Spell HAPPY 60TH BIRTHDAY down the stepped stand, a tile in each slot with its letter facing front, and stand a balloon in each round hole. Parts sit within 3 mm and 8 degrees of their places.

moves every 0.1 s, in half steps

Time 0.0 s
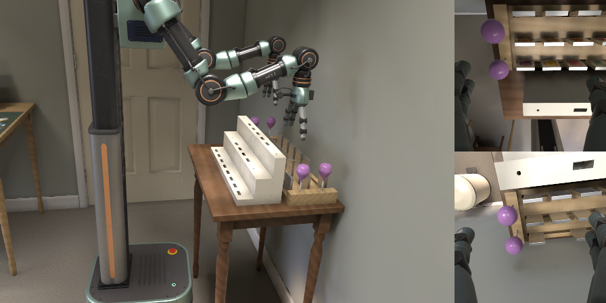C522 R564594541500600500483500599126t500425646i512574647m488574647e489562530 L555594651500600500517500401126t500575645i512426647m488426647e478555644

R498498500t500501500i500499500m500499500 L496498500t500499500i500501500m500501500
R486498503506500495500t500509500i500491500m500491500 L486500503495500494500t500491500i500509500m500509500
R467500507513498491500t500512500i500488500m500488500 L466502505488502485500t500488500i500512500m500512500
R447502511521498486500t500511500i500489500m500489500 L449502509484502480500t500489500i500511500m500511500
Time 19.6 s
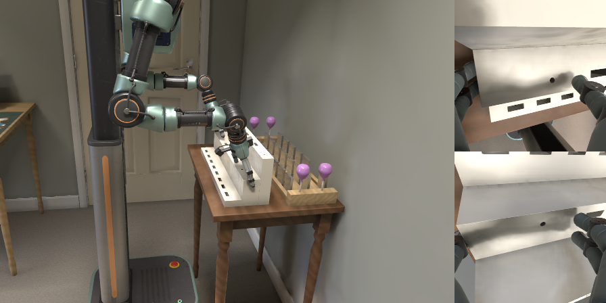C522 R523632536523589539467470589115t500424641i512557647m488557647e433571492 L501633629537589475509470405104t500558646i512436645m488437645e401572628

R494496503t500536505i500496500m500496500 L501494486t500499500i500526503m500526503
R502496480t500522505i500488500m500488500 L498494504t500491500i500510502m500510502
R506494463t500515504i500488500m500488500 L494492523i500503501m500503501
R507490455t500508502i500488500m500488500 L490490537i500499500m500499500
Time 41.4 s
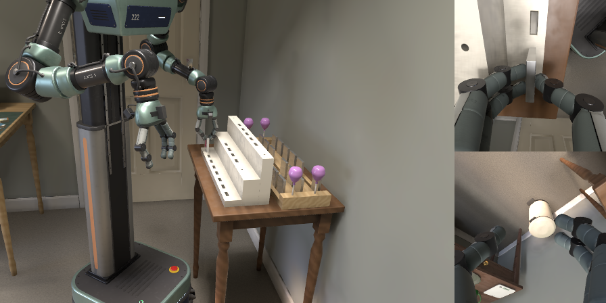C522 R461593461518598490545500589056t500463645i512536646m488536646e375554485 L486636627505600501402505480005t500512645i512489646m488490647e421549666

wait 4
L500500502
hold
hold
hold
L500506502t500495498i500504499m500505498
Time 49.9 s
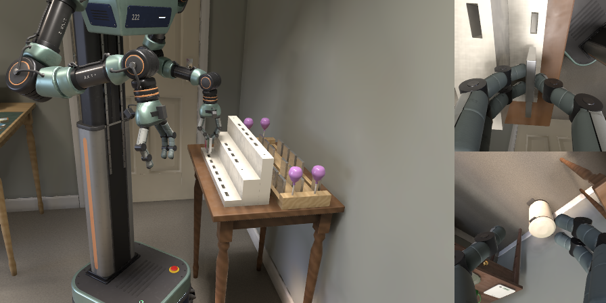C522 R461593461518598490545500589056t500463645i512536646m488536646e375554485 L489630613503600501403503477005t500512645i512489647m488490647e419556649

hold
hold
hold
L500506504500502498500
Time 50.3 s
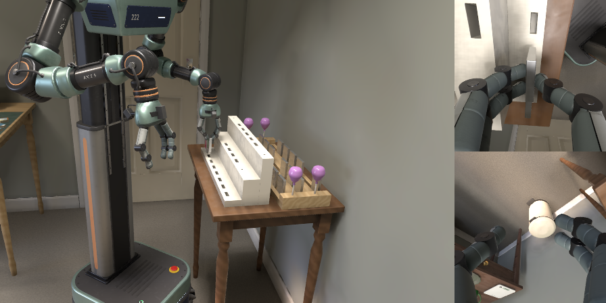C522 R461593461518598490545500589056t500463645i512536646m488536646e375554485 L489631613504600501403504478005t500512645i512489647m488490647e419556649

L498512504
L498514502498502498500
L500510502
L500510502
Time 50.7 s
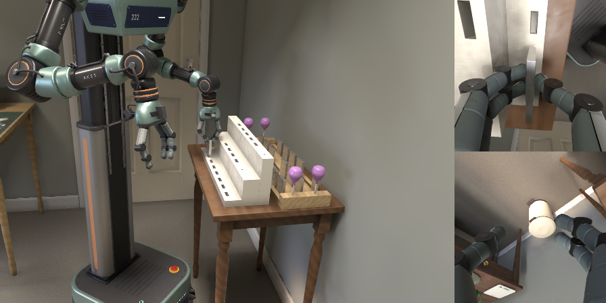C522 R461593461518598490545500589056t500463645i512536646m488536646e375554485 L489633613505600500402505479005t500512645i512489647m488490647e419555650

L500508500
L498508500
L498510502
hold
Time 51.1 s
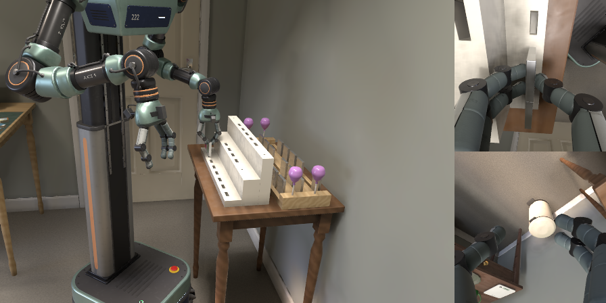C522 R461593461518598490545500589056t500463645i512536646m488536646e375554485 L489636613505600500402505479005t500512645i512489647m488490647e419556649

hold
hold
L500506500t500495498i500504498m500505498
L498512500t500499500i500501500m500501500
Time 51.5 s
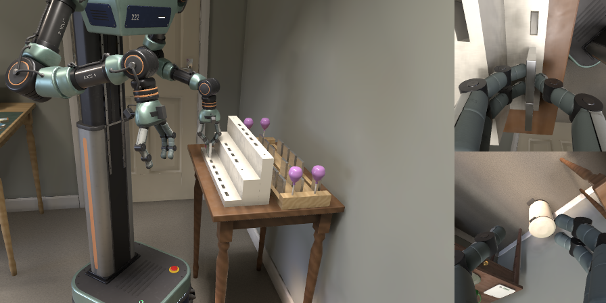C522 R461593461518598490545500589056t500463645i512536646m488536646e375554485 L489636613505600500402505479005t500512645i512489647m488490647e419556649

L498510502t500501500i500498500m500498500
L498502502t500503500i500497500m500497500
Lt500504500i500496500m500496500
L496496500
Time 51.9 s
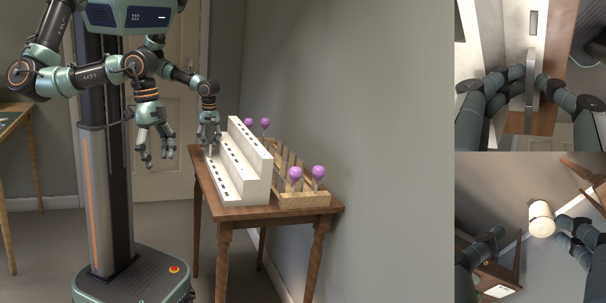C522 R461593461518598490545500589056t500463645i512536646m488536646e375554485 L489638613505600500402505479013t500516646i512486647m488486647e419556649

L496480500i500497500m500497500
L500458502500504500500t500503500i500497500m500496500
L510432499502530502500
L522414496502560502500i500498500
